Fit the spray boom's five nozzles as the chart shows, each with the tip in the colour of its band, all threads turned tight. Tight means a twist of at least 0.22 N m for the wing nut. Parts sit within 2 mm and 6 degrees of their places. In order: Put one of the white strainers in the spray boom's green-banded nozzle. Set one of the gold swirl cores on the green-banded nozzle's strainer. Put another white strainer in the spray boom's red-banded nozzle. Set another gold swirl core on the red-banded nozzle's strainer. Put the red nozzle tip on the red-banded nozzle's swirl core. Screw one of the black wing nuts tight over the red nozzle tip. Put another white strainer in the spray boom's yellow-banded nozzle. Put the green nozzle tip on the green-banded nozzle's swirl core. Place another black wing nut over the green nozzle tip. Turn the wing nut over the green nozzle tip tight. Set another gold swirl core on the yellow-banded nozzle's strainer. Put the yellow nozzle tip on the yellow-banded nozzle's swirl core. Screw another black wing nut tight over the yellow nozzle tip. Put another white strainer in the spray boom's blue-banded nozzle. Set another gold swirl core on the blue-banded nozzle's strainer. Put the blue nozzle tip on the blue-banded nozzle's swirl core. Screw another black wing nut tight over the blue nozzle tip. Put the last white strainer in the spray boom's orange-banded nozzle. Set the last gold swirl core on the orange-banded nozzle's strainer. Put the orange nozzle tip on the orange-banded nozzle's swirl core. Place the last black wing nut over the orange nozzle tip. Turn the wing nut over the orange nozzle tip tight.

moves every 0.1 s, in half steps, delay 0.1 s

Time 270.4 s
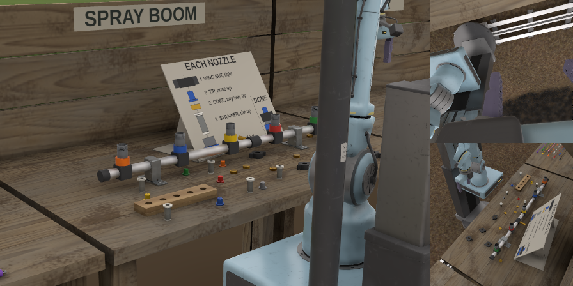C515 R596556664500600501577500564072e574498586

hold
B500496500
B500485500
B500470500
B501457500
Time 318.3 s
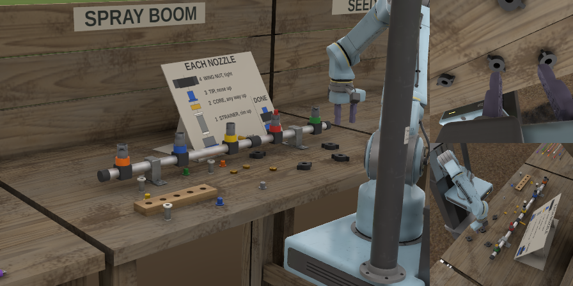C515 R590607718500600500589500545043e618515653

R577552485e539514503
R559550489501502498500e533516509
R532542492
R515530495
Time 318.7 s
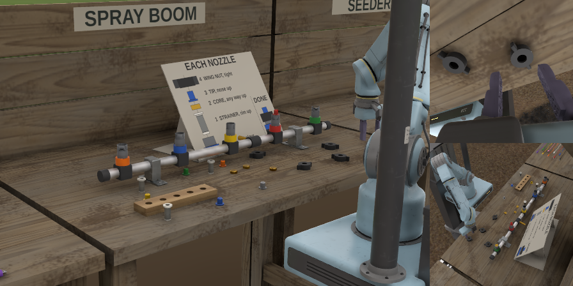C515 R610620714500600500590500543043e627518653

R504516499
hold
hold
hold
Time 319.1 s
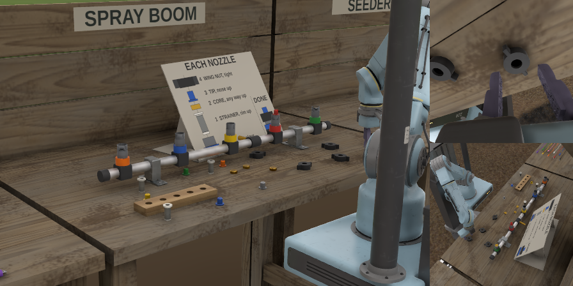C515 R612624713500600500590500543043e628519654

R499510502
R501522503
R501528503
R499526502
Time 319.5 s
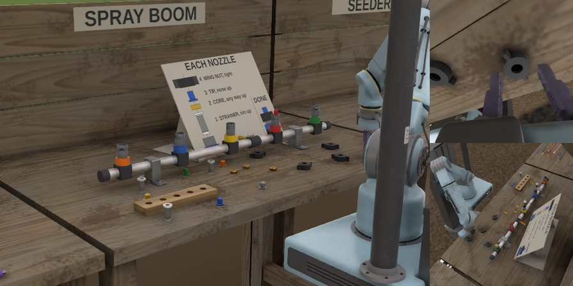C515 R612626714500600500590500543043e628520656

R499520502
R504512501
R504506499
hold
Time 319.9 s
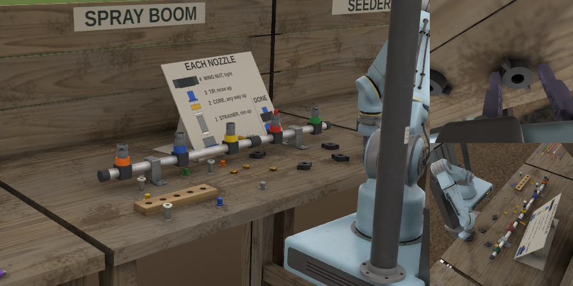C515 R612630714500600500590500543043e628523658

hold
R502500501500500500485
hold
R500500500
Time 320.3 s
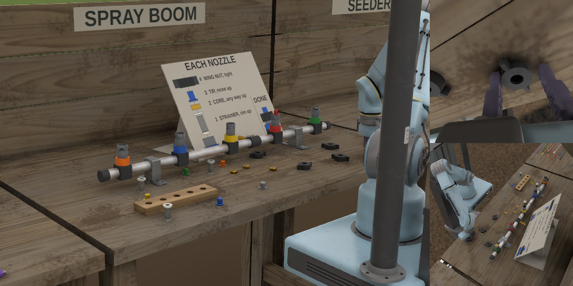C515 R613631714500600500590500543040e629523658

hold
R500496500
R497482501
R493462502500500500490
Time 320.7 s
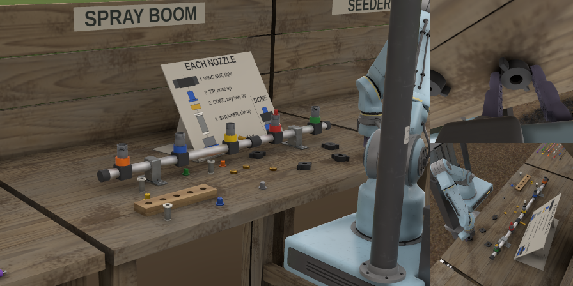C515 R613630714500600500591500543034e629523658

R475440504
R453426507500498500500
R430426512
R414434514500496500500
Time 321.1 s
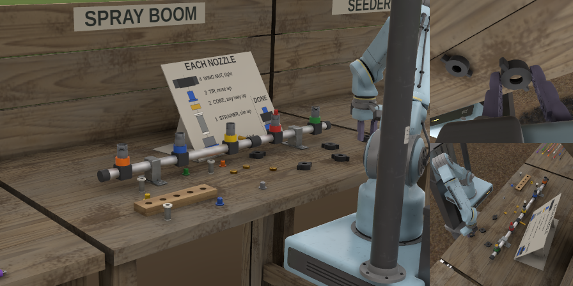C515 R606617715500600500590499543034e625517654

R405444516
R401450516499496502500e461498509
R396456519499496502500e461504516
R398462519500496500500e455508520
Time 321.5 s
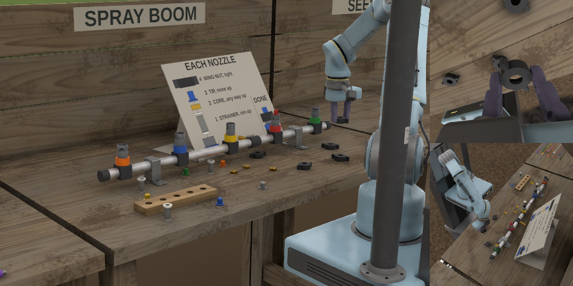C515 R585605718500600500589500546034e615514653

R394466518500496500500
R397468517500496500500
R397472517
R397476517500498500500
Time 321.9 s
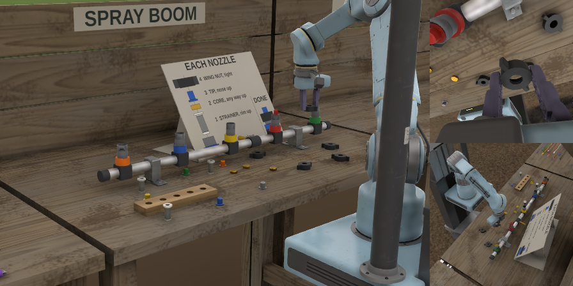C515 R565598722500600500588500548034e604516658

R405482516500496500500
R421490513
R448502509
R469512504
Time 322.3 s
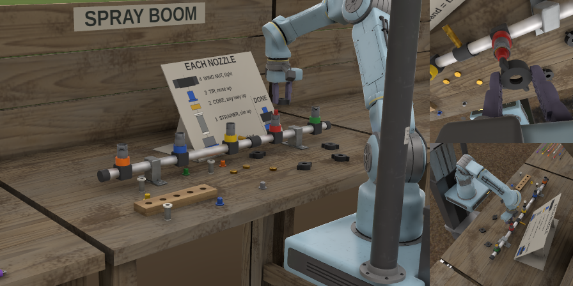C515 R544594725500600500587500550034e592521663

R489508502
hold
hold
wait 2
R498508499
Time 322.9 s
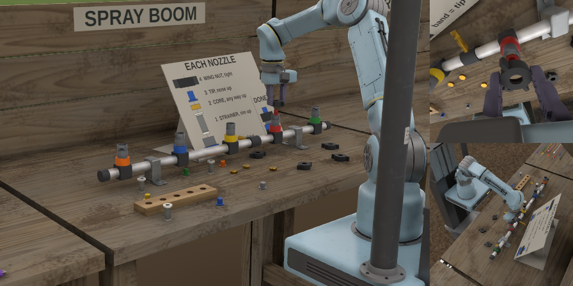C515 R541595726500600500587500550034e590523665

R498518499
R498526499
R500526500
R500522500
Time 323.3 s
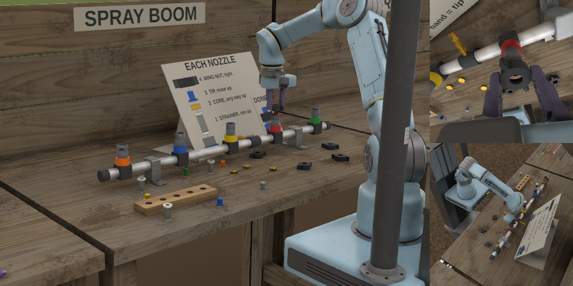C515 R541599726500600500587500550034e590524666

R500518500e506508508
R500514500e506506508
R500514500
R502512501
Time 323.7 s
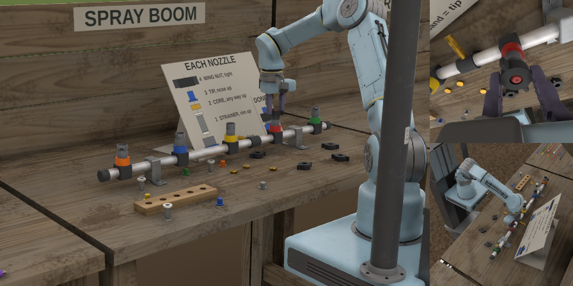C515 R541602726500600500587500550034e590525667

hold
R502512501
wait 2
R499508502
R497504503
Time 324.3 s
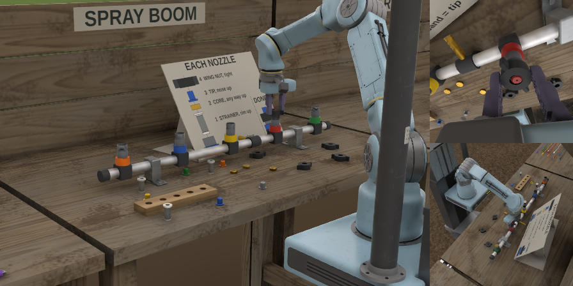C515 R541602726500600500587499550034e590525667

R498502499
R501502496
R503502499
R501504504500500500500
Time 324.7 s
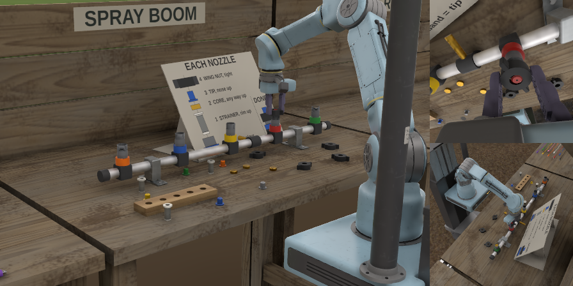C515 R541602725500600500587500550034e590525667

R501504503
R503502499
R502502501
R501502504
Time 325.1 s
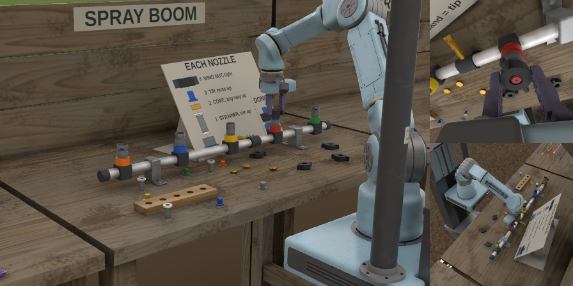C515 R541602726500600500587500550034e590525667

R501502503
R503500499
R503502499
R499504502
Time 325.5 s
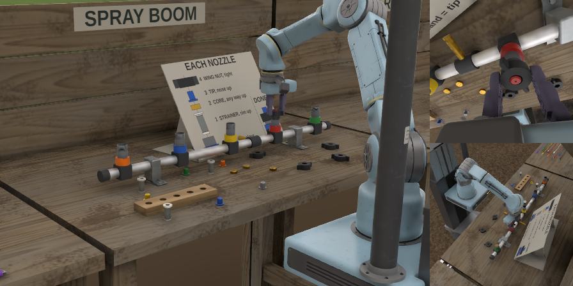C515 R541602726500600500587500550034e590525667

R497506501
R497506501
hold
hold
R500500500500500500500
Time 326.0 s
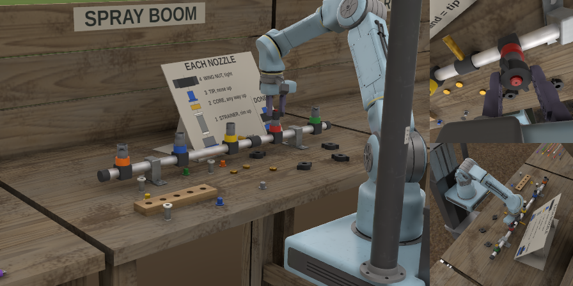C515 R541603726500600500587500550034e590525668

hold
hold
hold
R500500500500500500510
R500500500500500500506
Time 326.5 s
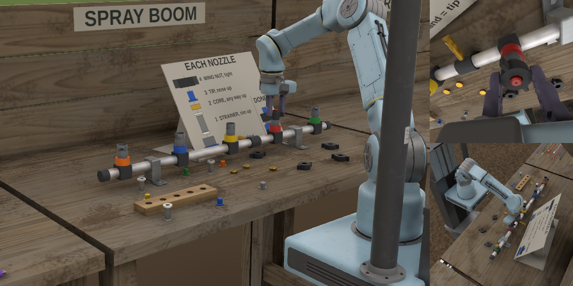C515 R541603726500600500587500550034e590525667

hold
hold
R497502503500500500518
R488502511
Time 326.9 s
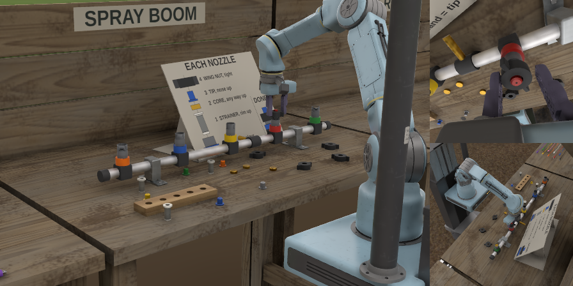C515 R541603726500600500587500550040e590525667

R484502520
R493502532
R508500539
R522502535
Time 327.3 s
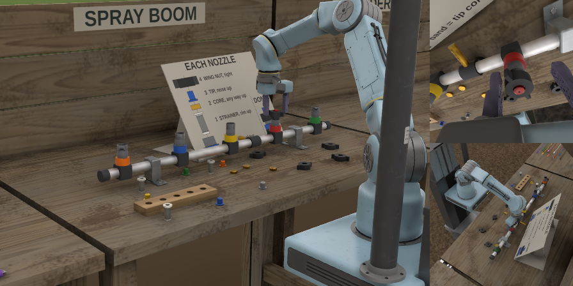C515 R539603730500600500587500550058e588528670

R533500526
R542500515
R542502502
R538500484
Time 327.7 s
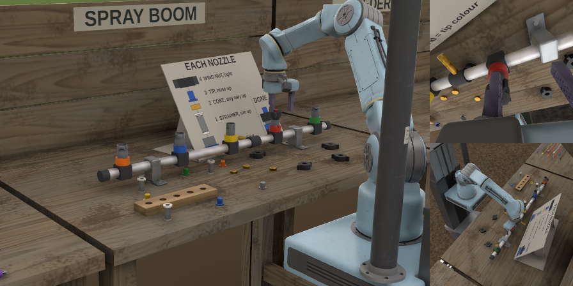C515 R544603735500600500587501550058e590530672

R531500473
R523500466
R516500461
R500500458
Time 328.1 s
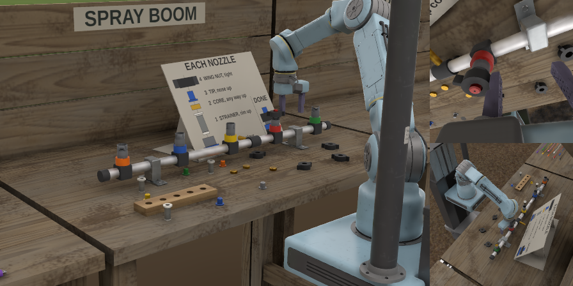C515 R552604731500600500587500550058e595525668

R486500461e503484484
R471500469
R463500479
R455500490
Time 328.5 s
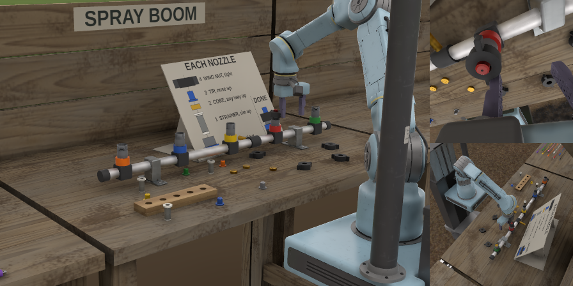C515 R551604723500600500587500550058e596521664

R459500509
R467500522
R474502531
R480502538
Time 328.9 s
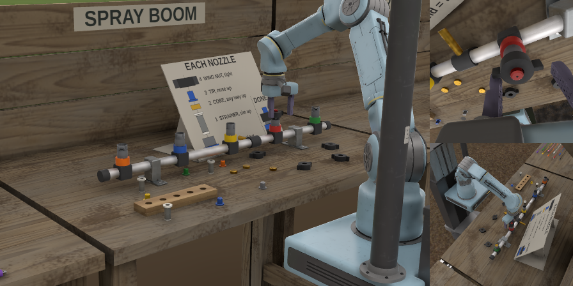C515 R541604724500600500587500550058e591524666

R490502541
R507500541
R523500536
R535500527
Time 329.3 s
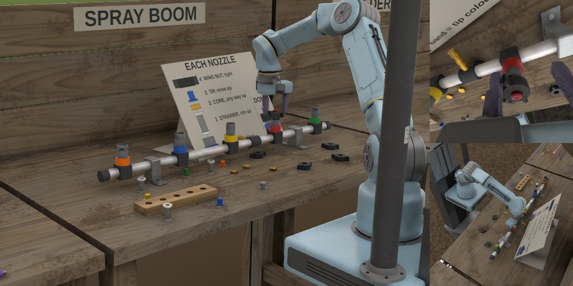C515 R539604732500600500587500550058e587529671

R541500516
R542500500
R539500484
R531500473e530480481
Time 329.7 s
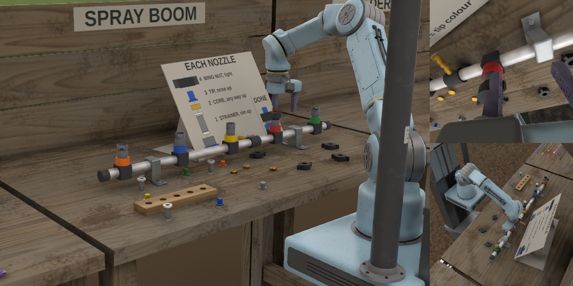C515 R546604736500600500587501550058e592529672

R523500466
R514500460
R502500458
R486500461
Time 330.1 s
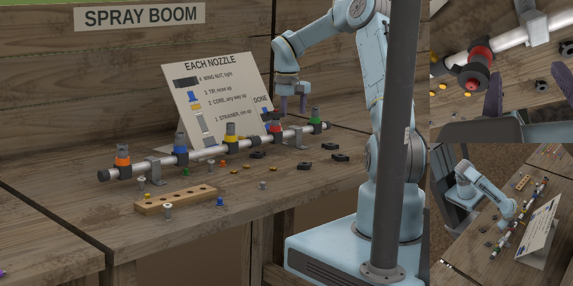C515 R553604728500600500587500550058e597524667

R471500469
R461500478
R459500490
R459500509
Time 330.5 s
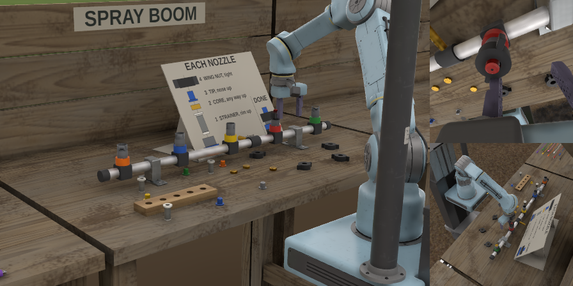C515 R549604722500600500587500550058e594521664

R464502523
R472502532
R481502536
R492502540
